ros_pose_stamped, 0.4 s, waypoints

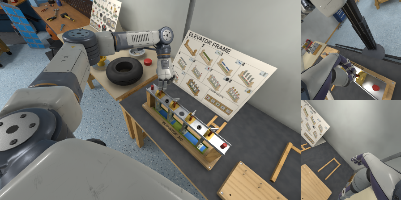R 392 -469 557, 0 0 -100, 100 0 0, 96, tips 15 -12 123, 21 106 124, 4 106 125, -13 107 122, -28 104 102. L 520 252 227, 0 -1 -100, 75 66 0, 0, tips 16 -40 123, 23 -57 125, 6 -53 124, -10 -41 57, -22 -41 51. Base. Camera 113 42 701, 51 34 -79, 56 -83 0
right_pose: {position: {x: 0.3921, y: -0.4692, z: 0.5572}, orientation: {x: 0.707, y: 0.707, z: -0.001, w: 0.000}}
right_gripper: {position: 0.0960}
right_thumb: {thumb_x: 0.0150, thumb_y: -0.0120, thumb_z: 0.1231}
right_index: {index_x: 0.0211, index_y: 0.1057, index_z: 0.1242}
right_middle: {middle_x: 0.0040, middle_y: 0.1063, middle_z: 0.1253}
right_ring: {ring_x: -0.0125, ring_y: 0.1067, ring_z: 0.1216}
right_little: {little_x: -0.0281, little_y: 0.1044, little_z: 0.1022}
left_pose: {position: {x: 0.5203, y: 0.2521, z: 0.2267}, orientation: {x: 0.413, y: 0.911, z: -0.004, w: 0.002}}
left_gripper: {position: 0.0001}
left_thumb: {thumb_x: 0.0157, thumb_y: -0.0403, thumb_z: 0.1234}
left_index: {index_x: 0.0233, index_y: -0.0575, index_z: 0.1252}
left_middle: {middle_x: 0.0063, middle_y: -0.0533, middle_z: 0.1238}
left_ring: {ring_x: -0.0099, ring_y: -0.0412, ring_z: 0.0566}
left_little: {little_x: -0.0216, little_y: -0.0413, little_z: 0.0512}
base: {forward: 0.0000, left: 0.0000, turn_left: 0.000}

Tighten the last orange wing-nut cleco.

right_pose: {position: {x: 0.3916, y: -0.4697, z: 0.5564}, orientation: {x: 0.707, y: 0.707, z: 0.000, w: 0.000}}
left_pose: {position: {x: 0.5205, y: 0.2516, z: 0.2267}, orientation: {x: 0.687, y: 0.727, z: 0.001, w: -0.003}}
left_gripper: {position: 0.0063}
left_thumb: {thumb_x: 0.0154, thumb_y: -0.0364, thumb_z: 0.1235}
left_index: {index_x: 0.0237, index_y: -0.0617, index_z: 0.1251}
left_middle: {middle_x: 0.0063, middle_y: -0.0580, middle_z: 0.1239}
left_ring: {ring_x: -0.0091, ring_y: -0.0404, ring_z: 0.0565}
left_little: {little_x: -0.0211, little_y: -0.0408, little_z: 0.0516}
